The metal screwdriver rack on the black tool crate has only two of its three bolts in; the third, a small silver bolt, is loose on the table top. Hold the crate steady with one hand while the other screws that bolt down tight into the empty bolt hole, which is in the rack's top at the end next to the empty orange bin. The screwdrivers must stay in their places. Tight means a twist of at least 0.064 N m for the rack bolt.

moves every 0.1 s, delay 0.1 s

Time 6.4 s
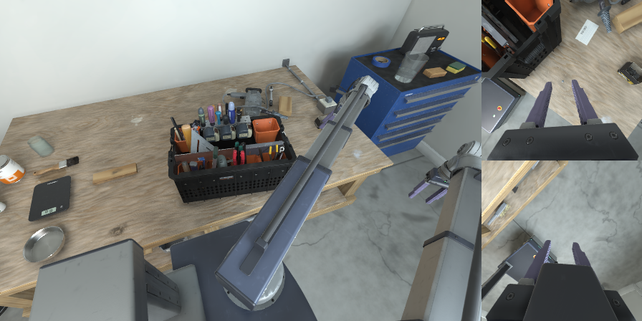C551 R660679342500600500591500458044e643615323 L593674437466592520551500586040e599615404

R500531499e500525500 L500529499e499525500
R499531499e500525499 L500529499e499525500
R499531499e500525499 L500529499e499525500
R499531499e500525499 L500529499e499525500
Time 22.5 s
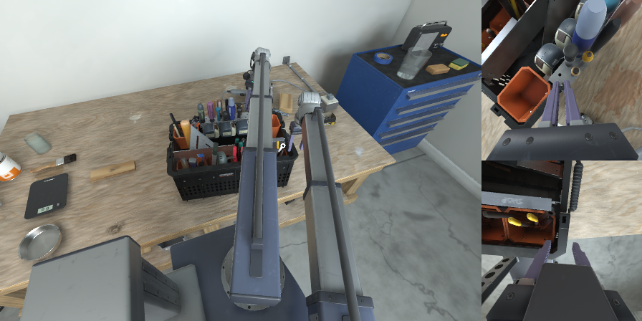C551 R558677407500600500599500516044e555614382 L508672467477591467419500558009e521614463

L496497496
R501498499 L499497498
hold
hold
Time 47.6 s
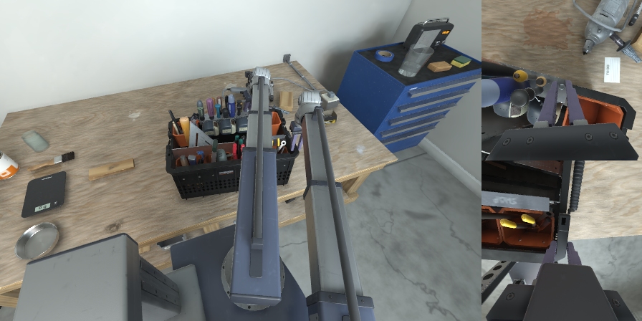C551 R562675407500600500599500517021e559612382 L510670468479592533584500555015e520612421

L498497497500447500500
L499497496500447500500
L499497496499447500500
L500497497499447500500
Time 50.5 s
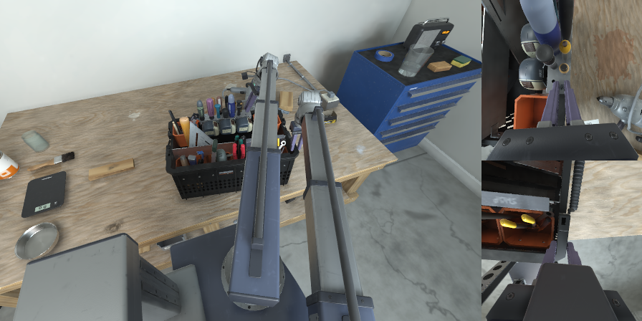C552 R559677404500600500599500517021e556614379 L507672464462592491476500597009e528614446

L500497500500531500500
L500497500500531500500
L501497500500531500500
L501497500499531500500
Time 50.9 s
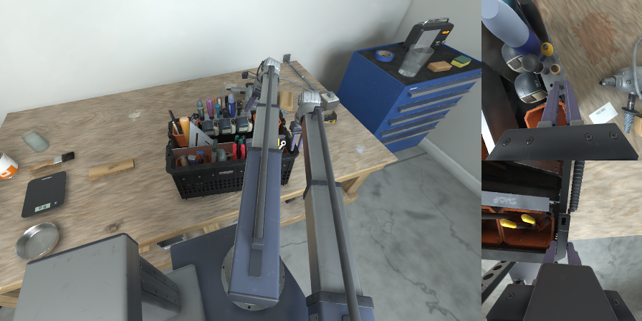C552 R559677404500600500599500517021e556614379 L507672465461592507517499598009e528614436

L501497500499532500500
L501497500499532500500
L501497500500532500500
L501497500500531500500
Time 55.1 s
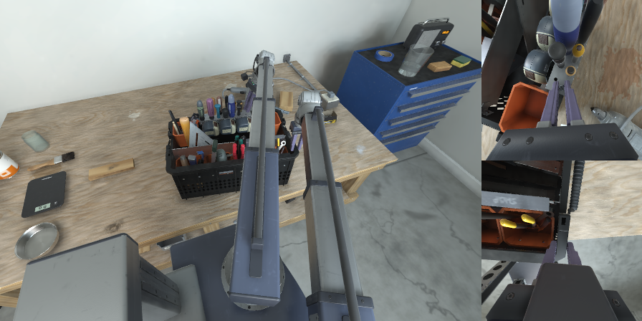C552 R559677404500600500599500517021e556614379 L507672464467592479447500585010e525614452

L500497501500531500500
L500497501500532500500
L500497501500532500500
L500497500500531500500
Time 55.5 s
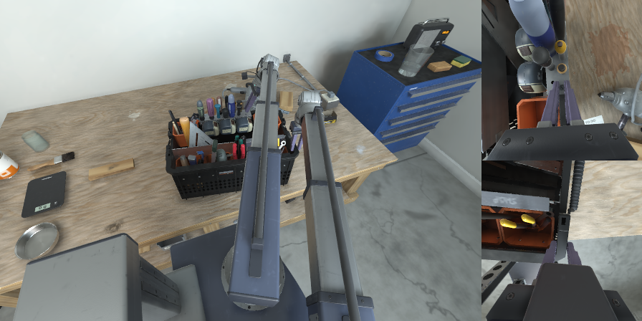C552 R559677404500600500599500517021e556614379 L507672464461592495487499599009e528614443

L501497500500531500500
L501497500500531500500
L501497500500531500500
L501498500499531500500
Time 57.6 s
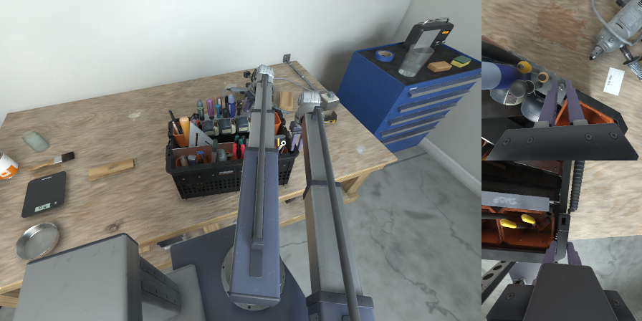C552 R559677404500600500599500517021e556614379 L507672466472592526567499574015e523614423

L499497497500447500500
L500497496500447500500
L501497496500447500500
L501497496500446500500
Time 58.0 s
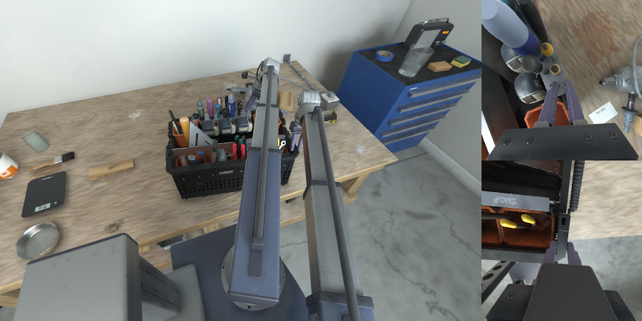C552 R559677404500600500599500517021e556614379 L507672465461592502505499600015e528614438

L501497497500447500500
L501498496500448499500
L501498497500450499500
L501497498500467500500
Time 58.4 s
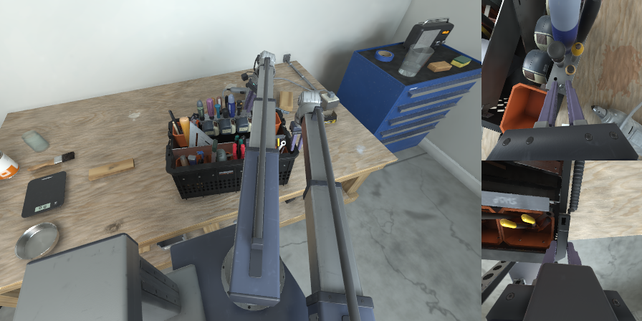C552 R559677404500600500599500517021e556614379 L507673464469592477439499579015e524614452

L501497499499485500500
hold
hold
hold
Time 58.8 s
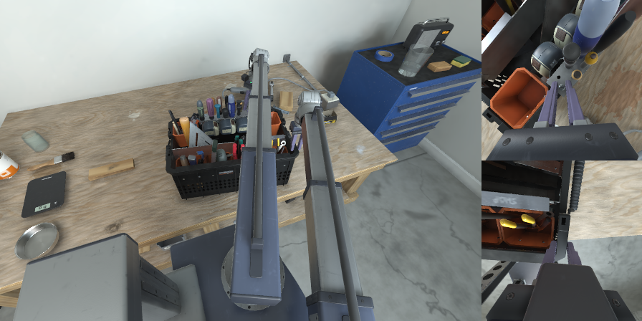C552 R559677404500600500599500517021e556614379 L507673463478592468418500558015e520614458

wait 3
R500498500
hold
hold
L500497499500499500497
L500497499500501501500
L500497499500511500500
L500497500500523500497
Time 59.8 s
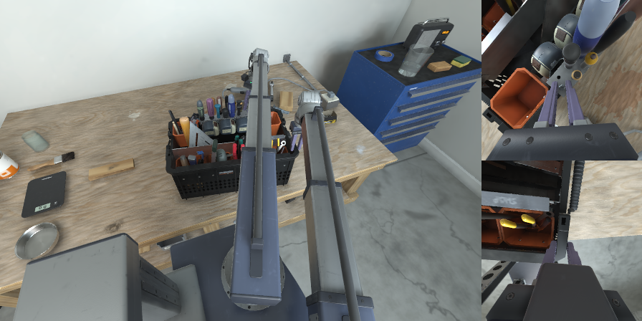C552 R559677404500600500599500517021e556614379 L507672463477592468418500558013e520614458

L499497500500530500500
L499497500501532500497
L500497500501532500500
L500497500500532500500
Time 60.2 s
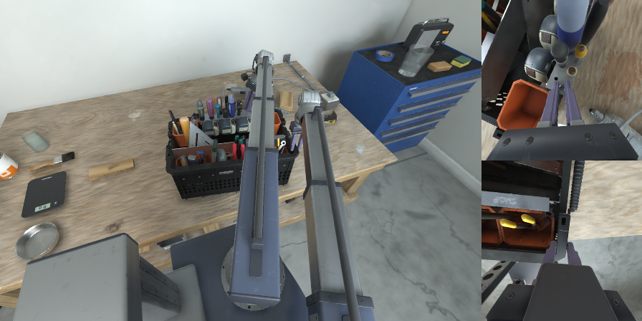C552 R559677404500600500599500517021e556614379 L507672464468592478442500581009e525614452

L500497500500532500500
L500497500499532500500
L500497500500532500500
L500497500499531500500
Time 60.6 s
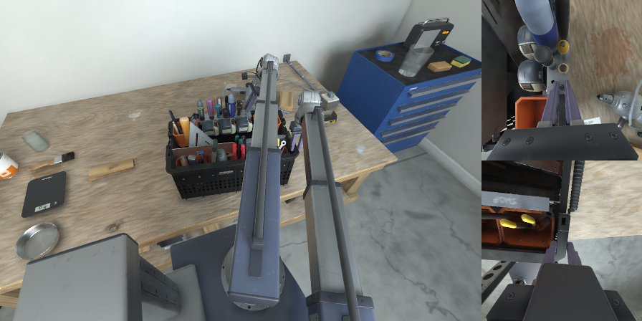C552 R559677404500600500599500517021e556614379 L507672464461592493481499598009e528614443

L501497500500532500500
L501497500499532500500
L501497500500532500500
L501498500499532500500
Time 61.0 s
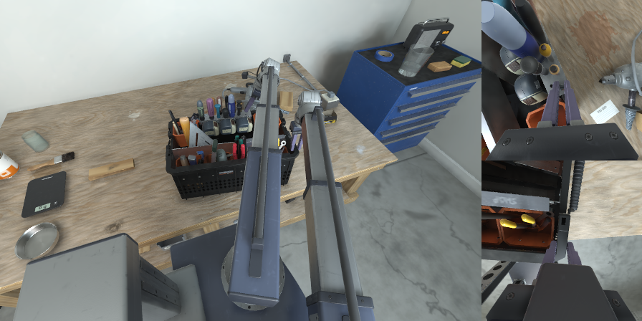C552 R559677404500600500599500517021e556614379 L507672465462592509522499598009e528614434

L501498500500531500500
L502498500499531500500
L502498500500532500500
L502498499500532500500
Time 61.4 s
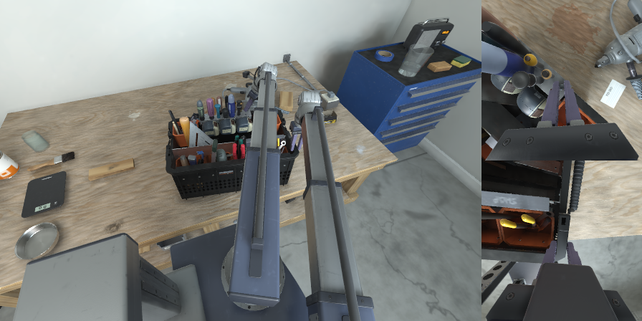C552 R559677404500600500599500517021e556614379 L507672466469592524560500580009e524614425

L502498499500532500500
L502498499499529500506
L501498499499520500500
hold
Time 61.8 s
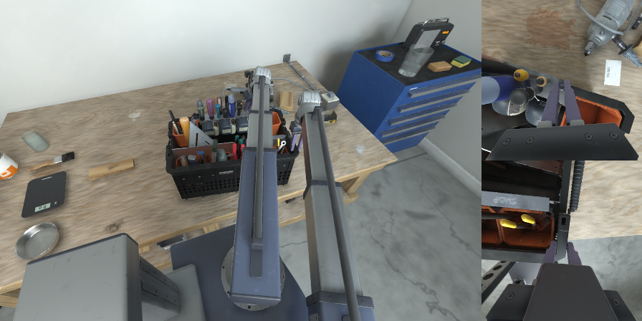C552 R558677405500600500599500516021e555614380 L506672467481592534587500549009e517614420

L500498498500502500500
L500497499500497500500
L500497499500481500500
L499498498500462500500
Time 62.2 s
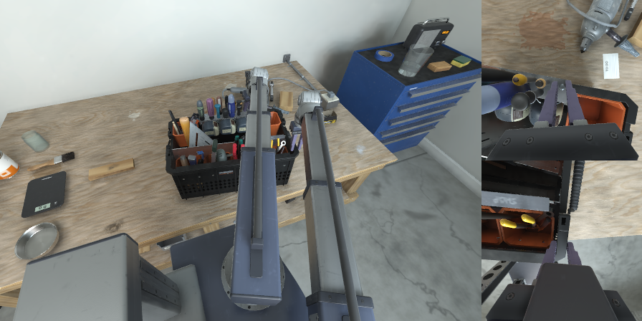C552 R559677404500600500599500517021e556614379 L507672466483592535590500543015e516614418

L499498498500450500500
L498497497500447500500
L499497497500447500500
L499497496500447500500
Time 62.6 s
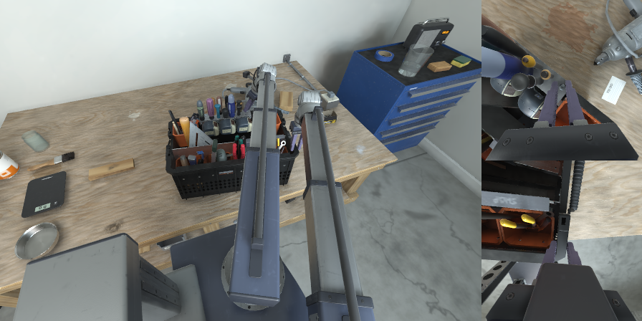C552 R559677404500600500599500517021e556614379 L507672466468592521554500584015e525614427

L499497496500447500500
L500497496500448500500
L501498497500447500500
L501498497500447500500
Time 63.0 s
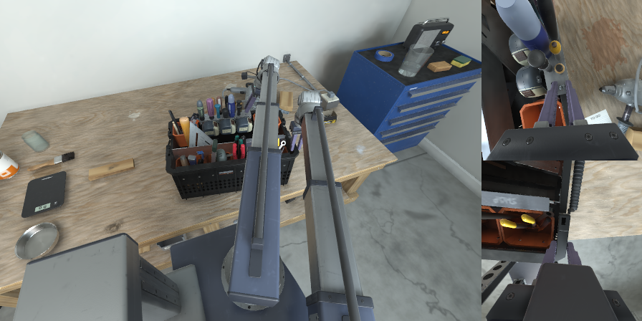C552 R559677404500600500599500517021e556614379 L507672464461592495486499599015e528614442

L502498497500447500500
L502497497500451500500
L502497498500466500500
hold
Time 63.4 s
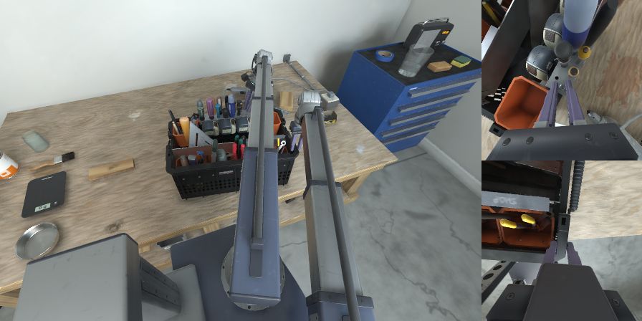C552 R559677404500600500599500517021e556614379 L507673464473592472426499568015e522614455

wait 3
R500498499
hold
hold
L500497499500500499497
L500498499500502499500
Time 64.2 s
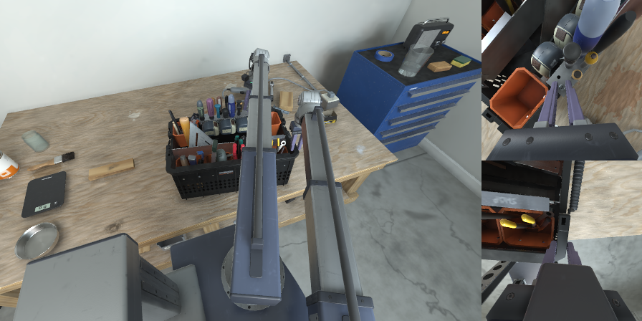C552 R559677404500600500599500517021e556614379 L507673463477592469418499558015e520614457

L499498499500511499500
L499497500500523500497
L499497500500530500500
L499497500500532500497
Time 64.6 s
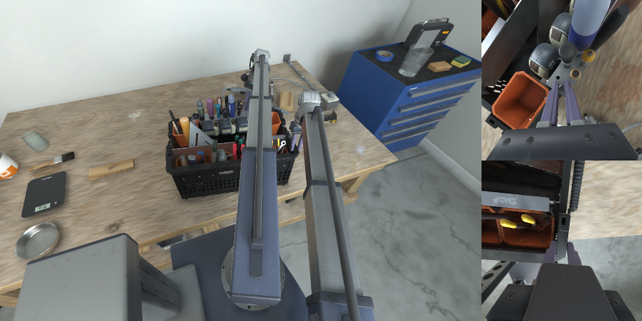C552 R559677404500600500599500517021e556614379 L507673463474592472427500568010e522614455

L499498500500531500500
L500498500500531500500
L500498500500531500500
L500498500500532500500
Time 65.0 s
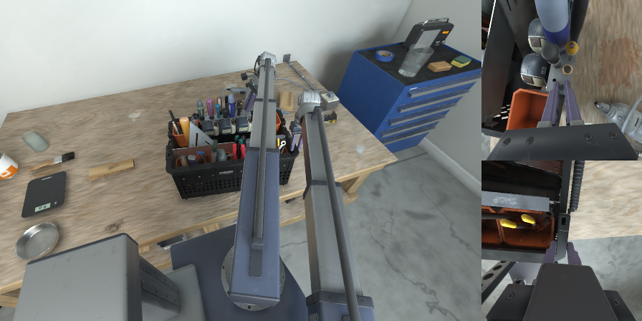C552 R559677404500600500599500517021e556614379 L507673464465592485461500592009e526614448

L500498500500532500500
L500498500500531500500
L501498500500531500500
L501498500500532500500
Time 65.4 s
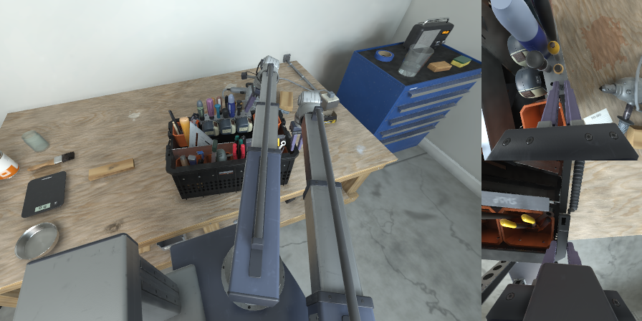C552 R559677404500600500599500517021e556614379 L507673465462592501502500600009e528614439

L501498500500532500500
L501498500500531500500
L501498500499531500500
L501498499499532500500
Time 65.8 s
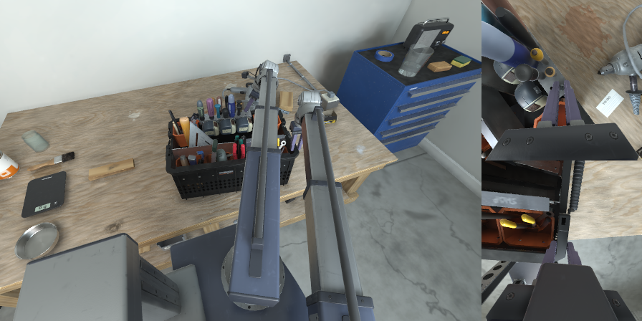C552 R559677404500600500599500517021e556614379 L507673465465592517542499591009e526614429

L502498499500532500500
L502498499500531500500
L502498499500531500500
L502498499500529500506
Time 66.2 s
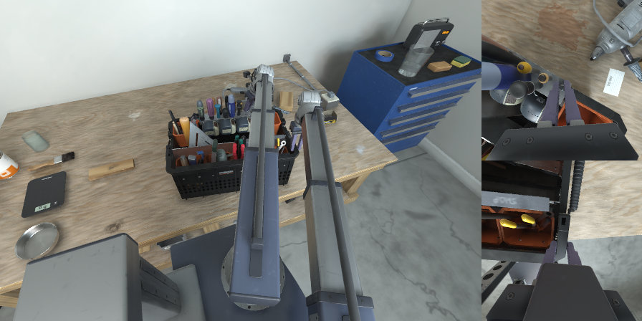C552 R559677404500600500599500517021e556614379 L507673466475592530576499565009e521614422

L501498498500520500500
hold
L501498499500502500500
L500498500500497500500
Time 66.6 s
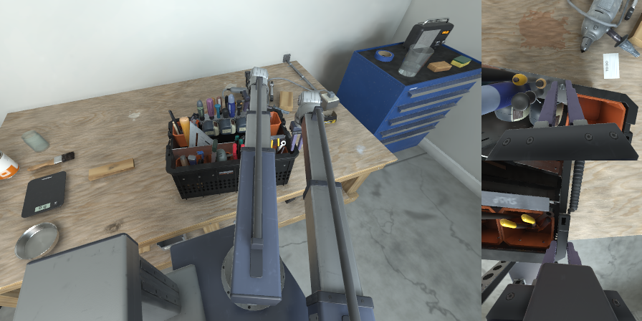C551 R558677405500600500599500516021e555614380 L506672467484592535591500542015e515614419

L499498499500481500500
L499498498500462500500
L499498497500450500500
L498498497500447500500
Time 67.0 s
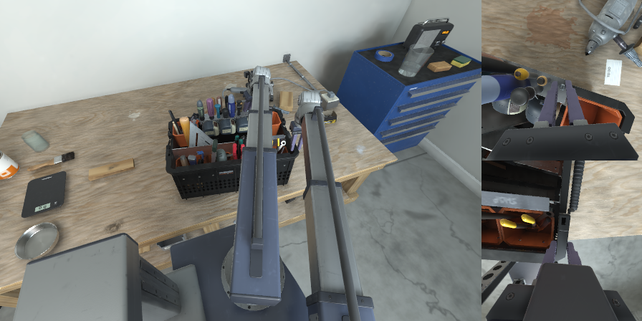C551 R558677405500600500599500516021e555614380 L506672467477592531579499561015e519614422

L499498497500447500500
L499497497499447500500
L500497496499447500500
L500497496500447500500
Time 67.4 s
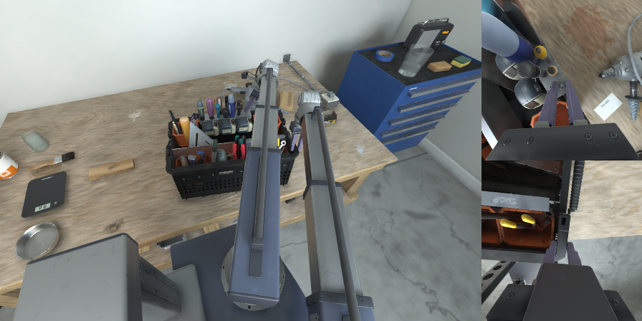C552 R559677404501600500599500517021e556614379 L507673465463593508521500598015e527614434

L501497496500447500500
L501497497500447500500
L501497497499447500500
L502497497500450500500
